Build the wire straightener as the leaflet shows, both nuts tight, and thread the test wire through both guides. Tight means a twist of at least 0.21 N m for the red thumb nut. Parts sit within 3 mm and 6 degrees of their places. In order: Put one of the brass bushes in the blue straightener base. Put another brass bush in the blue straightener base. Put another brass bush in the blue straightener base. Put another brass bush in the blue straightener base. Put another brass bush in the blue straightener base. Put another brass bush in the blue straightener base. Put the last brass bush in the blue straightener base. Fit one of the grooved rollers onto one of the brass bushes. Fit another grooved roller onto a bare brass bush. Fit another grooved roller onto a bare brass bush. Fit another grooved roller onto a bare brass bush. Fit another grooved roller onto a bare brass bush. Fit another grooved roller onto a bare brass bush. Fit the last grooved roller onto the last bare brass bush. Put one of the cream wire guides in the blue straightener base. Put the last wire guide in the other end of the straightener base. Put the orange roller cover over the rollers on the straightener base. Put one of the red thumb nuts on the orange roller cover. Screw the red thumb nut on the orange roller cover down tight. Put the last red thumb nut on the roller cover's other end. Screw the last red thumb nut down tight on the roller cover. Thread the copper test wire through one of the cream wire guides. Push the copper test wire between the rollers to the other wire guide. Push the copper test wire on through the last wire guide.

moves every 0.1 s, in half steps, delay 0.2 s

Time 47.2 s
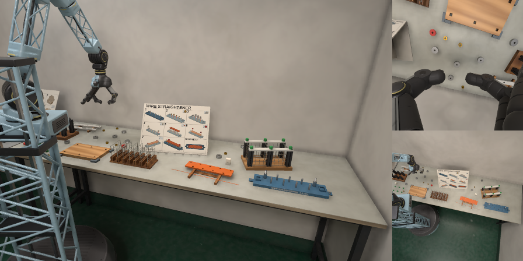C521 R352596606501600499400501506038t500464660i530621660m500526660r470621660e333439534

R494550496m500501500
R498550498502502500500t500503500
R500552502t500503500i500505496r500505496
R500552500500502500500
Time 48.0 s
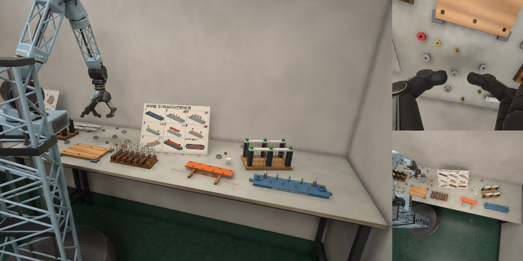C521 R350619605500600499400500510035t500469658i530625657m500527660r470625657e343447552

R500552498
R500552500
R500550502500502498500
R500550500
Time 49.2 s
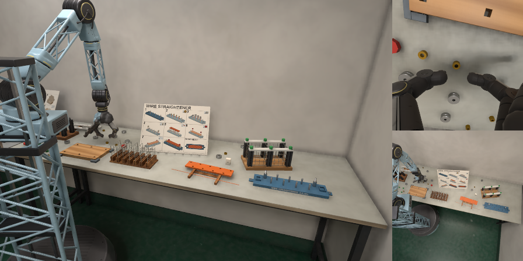C521 R350652605500600500401500514035t500470658i530625657m500527660r470625657e347470584

hold
hold
R500502500m500499500
R500510498t500504500m500496500
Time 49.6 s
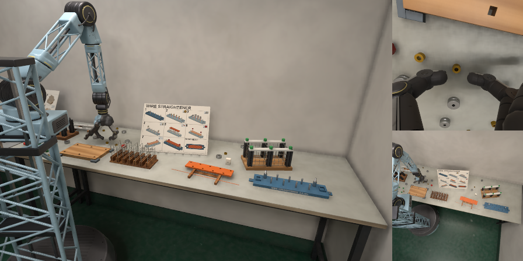C521 R350654605500600500401500514035t500470658i530625657m500527660r470625657e347471585

R500520494t500505500m500495500
R500522494m500495500
R500518496t500504500m500495500
R500510498m500495500
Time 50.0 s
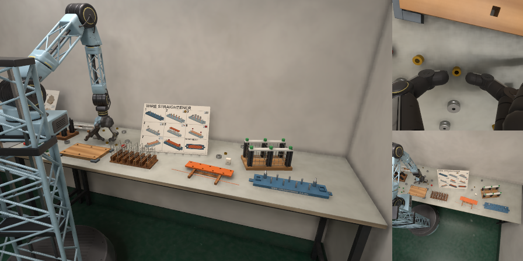C521 R350657604500600500401500514027t500473658i530625657m500524660r470625657e346473587

Rt500503499m500495500
Rt500504499m500495500
Rt500504499m500495500
Rt500504500m500495500
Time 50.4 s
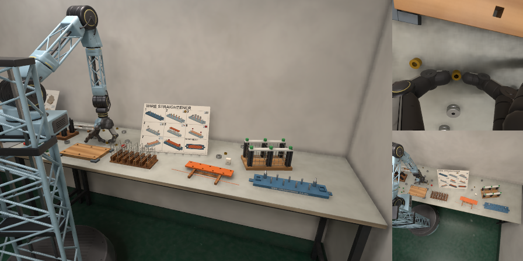C521 R350659604500600500401500514018t500476658i530625657m500518660r470625657e346475590

Rt500504500m500495500
Rt500504500m500495500
Rt500500499m500498499
Rt500502498i500497503m500496497r500497503
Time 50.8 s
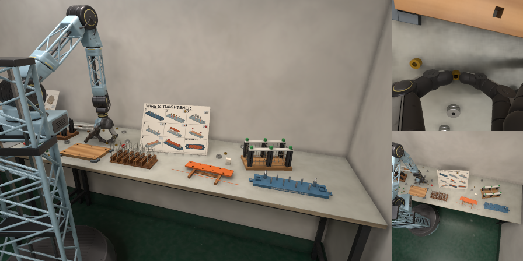C521 R350659604500600500401500514010t500480659i530625657m500513661r470625657e346475590

R500498500i500493506m500495497r500493506
R500488500500502500500t500504498i500493506m500494497r500493506
R500470500500506500500t500505498i500492506r500492506
R500444500500514500500i500492506m500493497r500492506
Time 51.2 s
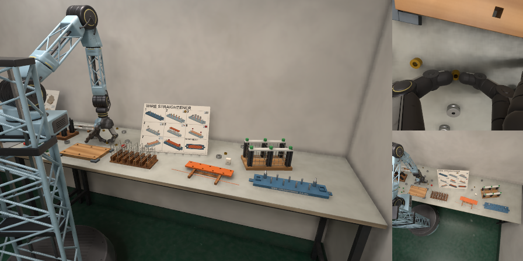C521 R350658604500600500401500514009t500480658i530619662m500512660r470619662e346474589

R500420500500522500500t500506497i500492506m500492496r500492506
R500404500500532500500i500492505m500491496r500492505
R500396500498536502500i500492505r500492505
R502394500498538502500i500492505r500492505
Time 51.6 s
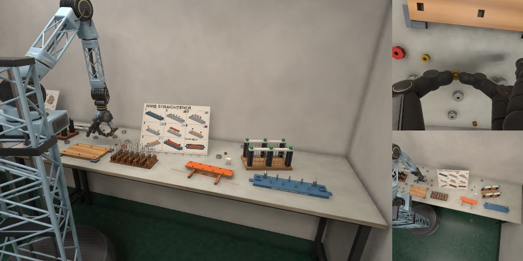C521 R350642604501600501405500530009t500480658i530610669m500512660r470610669e344461574

R510398497500538502500i500492505m500491495r500492505
R528406494500538500500
R550418491498538500500
R573450487498536502500
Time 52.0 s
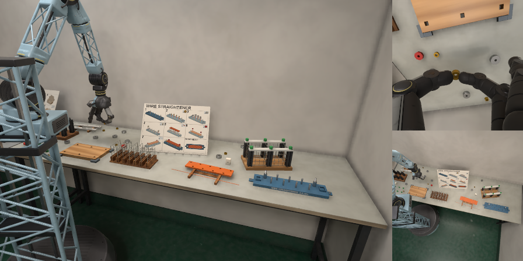C521 R353620603501600501417500556009t500480658i530600674m500512661r470600674e339447553

R589486484498534502500
R575514485498524500500
R548522491500512500500
R520516495
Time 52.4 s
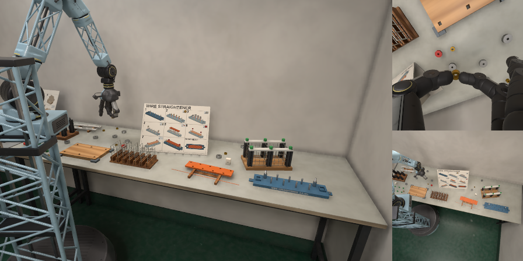C521 R369614600500600500433500574009t500480658i530599675m500512661r470599675e343446548

R506506498
hold
hold
hold
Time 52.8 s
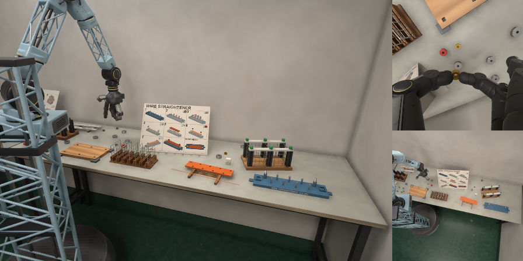C521 R371616600500600500434500575009t500480658i530599675m500512661r470599675e346447549

B499500497
B496500492
B494500485
B491500479
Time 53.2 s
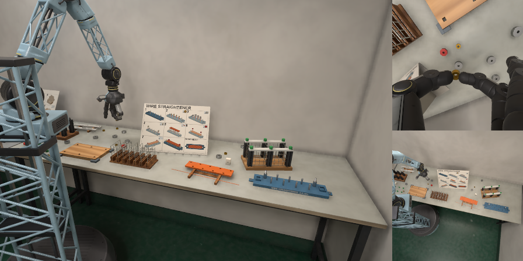C521 R373617599500600500435500576009t500480658i530599675m500512661r470599675e346447548

R502500500500502500500 B489500473
B486500468
B484501462
B481501457
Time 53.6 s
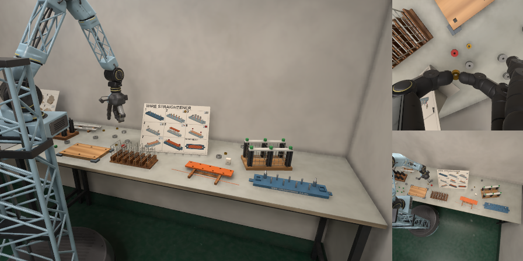C521 R380616590500600500440500580009t500480658i530599675m500512661r470599675e349447542

B479501453
B477501448
B476501443
R502500498 B474502439
